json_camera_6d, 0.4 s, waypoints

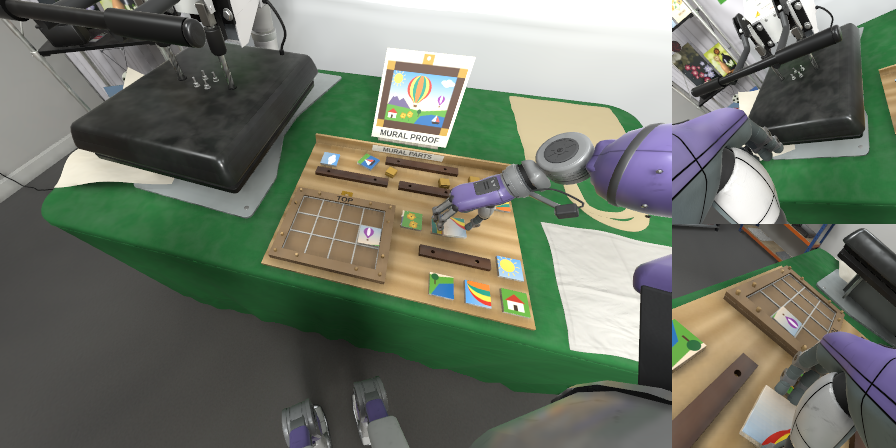R 278 1 556, 0 54 84, -99 -10 7, 48, tips 15 14 125, 24 77 125, 6 76 125, -10 42 56. L -303 -39 159, 0 55 84, 28 80 -53, 96, tips 15 12 123, 21 -106 124, 4 -106 125, -13 -107 122. Base. Head -16 57. Camera 519, 0 -55 -84
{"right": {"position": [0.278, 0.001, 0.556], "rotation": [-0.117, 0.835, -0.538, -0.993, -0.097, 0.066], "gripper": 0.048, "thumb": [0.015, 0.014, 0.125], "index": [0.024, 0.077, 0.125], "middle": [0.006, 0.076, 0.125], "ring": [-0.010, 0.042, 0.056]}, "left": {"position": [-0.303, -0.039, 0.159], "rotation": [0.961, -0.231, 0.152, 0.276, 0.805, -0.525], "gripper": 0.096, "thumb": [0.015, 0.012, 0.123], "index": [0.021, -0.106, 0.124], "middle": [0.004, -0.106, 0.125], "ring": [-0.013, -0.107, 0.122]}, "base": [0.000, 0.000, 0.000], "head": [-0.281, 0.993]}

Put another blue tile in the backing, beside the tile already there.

{"right": {"position": [0.145, 0.000, 0.556], "rotation": [0.601, 0.672, -0.433, -0.800, 0.504, -0.326], "gripper": 0.033, "thumb": [0.016, 0.026, 0.123], "index": [0.024, 0.074, 0.125], "middle": [0.006, 0.069, 0.124], "ring": [-0.010, 0.043, 0.056]}, "left": {"position": [-0.304, -0.040, 0.159], "rotation": [0.961, -0.231, 0.151, 0.276, 0.805, -0.525], "gripper": 0.096, "thumb": [0.015, 0.012, 0.123], "index": [0.021, -0.106, 0.124], "middle": [0.004, -0.106, 0.125], "ring": [-0.013, -0.107, 0.122]}, "base": [0.000, 0.000, 0.000], "head": [-0.280, 0.992]}
